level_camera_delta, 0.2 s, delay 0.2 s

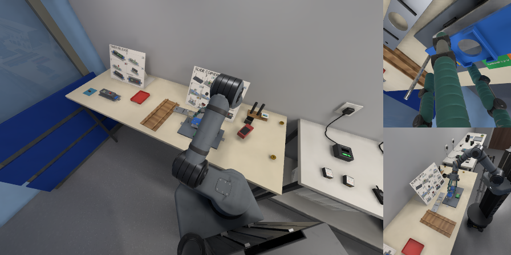R 51 669 559, -51 82 24, 74 57 -36, 67. Base. Head -13 54. Camera 761, 0 80 59, 100 0 0

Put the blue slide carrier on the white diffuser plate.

R501502501501500499491
